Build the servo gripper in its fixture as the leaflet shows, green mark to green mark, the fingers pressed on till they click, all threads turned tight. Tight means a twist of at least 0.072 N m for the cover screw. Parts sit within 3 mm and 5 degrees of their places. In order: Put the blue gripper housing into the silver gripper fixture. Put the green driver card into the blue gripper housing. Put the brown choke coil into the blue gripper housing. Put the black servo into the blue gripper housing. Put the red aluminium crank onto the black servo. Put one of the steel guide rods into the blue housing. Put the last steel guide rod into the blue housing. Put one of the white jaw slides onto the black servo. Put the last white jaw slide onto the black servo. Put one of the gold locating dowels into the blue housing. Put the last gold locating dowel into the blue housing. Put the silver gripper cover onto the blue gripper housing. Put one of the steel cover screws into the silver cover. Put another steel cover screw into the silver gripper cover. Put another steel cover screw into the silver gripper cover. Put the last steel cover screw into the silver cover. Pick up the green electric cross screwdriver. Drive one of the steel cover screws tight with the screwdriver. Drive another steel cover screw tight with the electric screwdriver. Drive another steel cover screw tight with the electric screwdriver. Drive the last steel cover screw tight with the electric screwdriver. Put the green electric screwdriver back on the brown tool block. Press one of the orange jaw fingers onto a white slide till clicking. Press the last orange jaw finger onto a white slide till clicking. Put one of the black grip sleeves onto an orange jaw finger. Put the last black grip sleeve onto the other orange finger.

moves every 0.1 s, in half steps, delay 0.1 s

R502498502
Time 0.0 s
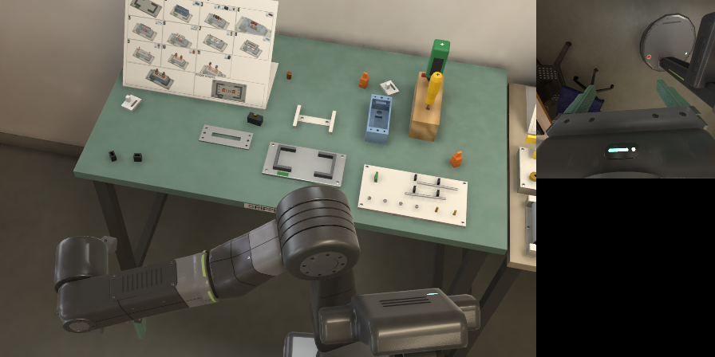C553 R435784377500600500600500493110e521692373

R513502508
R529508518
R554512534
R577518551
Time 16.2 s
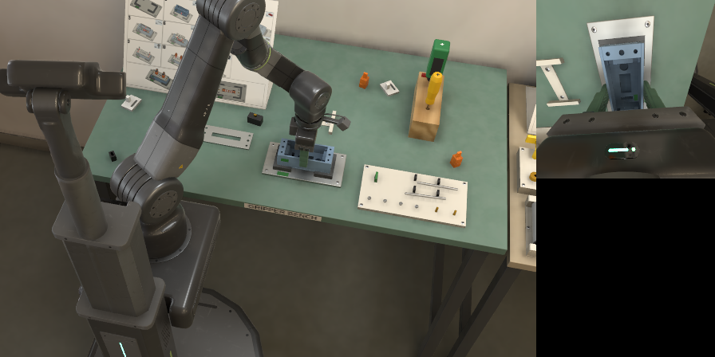C553 R531847528500600500480500402058e487709509

hold
hold
R498496500
hold
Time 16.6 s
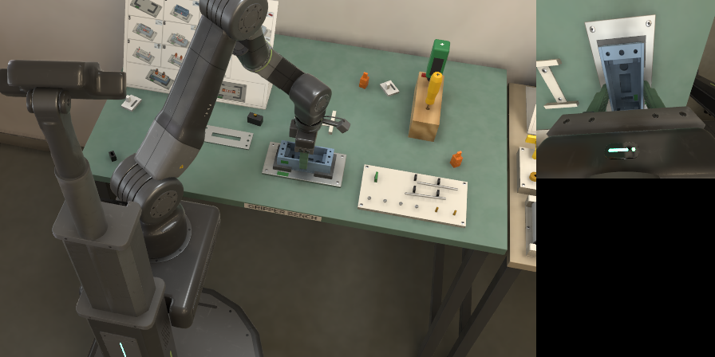C553 R531848529500600500480500402058e487710510

R498498498500498500512
hold
R498498498
hold
hold
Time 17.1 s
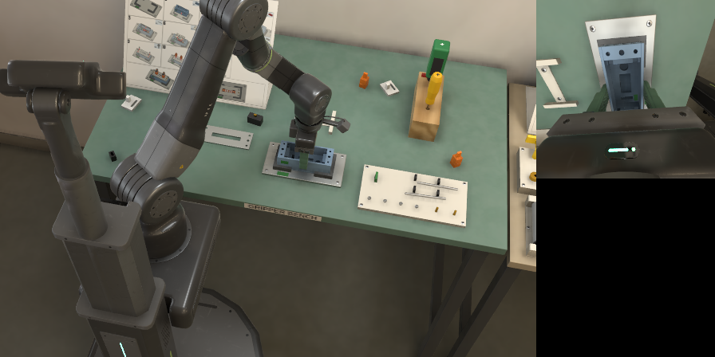C553 R531848528500600500481500402070e487710510

hold
R498496498
R498482498
R498466498
R498462498
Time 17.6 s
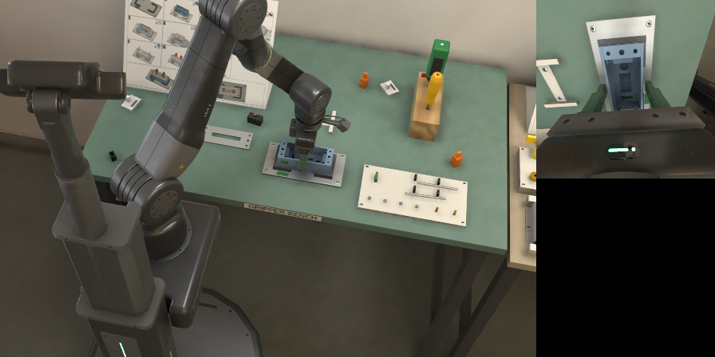C553 R531846528500600500481500402070e485708508

R498470500
R498484500
R498494498
R498498498
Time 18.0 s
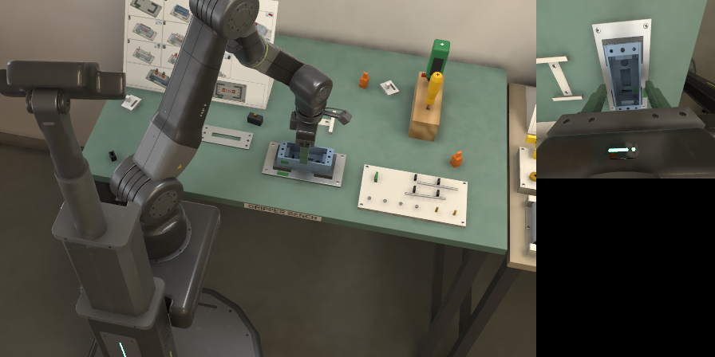C553 R531841528500600500481500402070e483706506

hold
hold
R515498496500502500468
R535498490
R562498482
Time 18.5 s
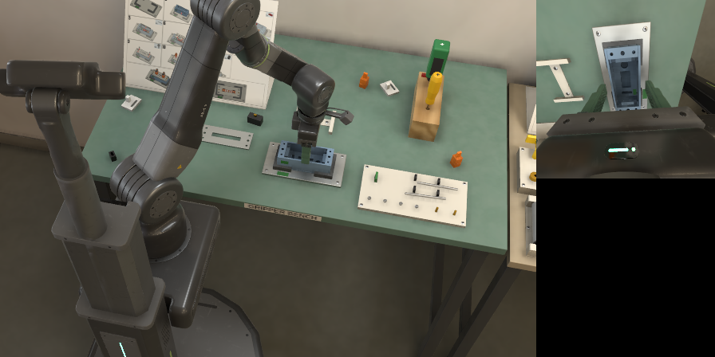C553 R534841528500600500480500402060e485707505

R585500476
R601500474
R607500473
R609500471
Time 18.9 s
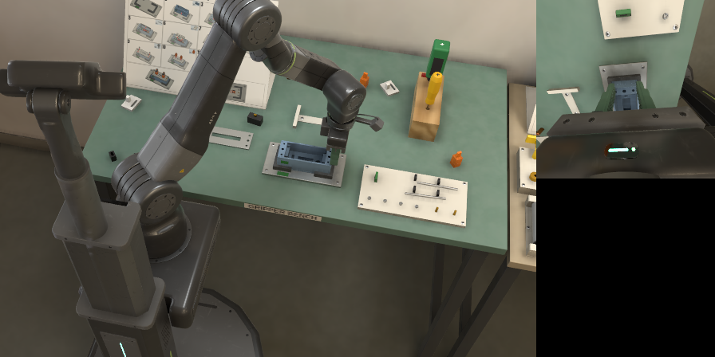C553 R555841522499600500480500402038e497713503

R603502472
R587510476
R568518481
R541522490
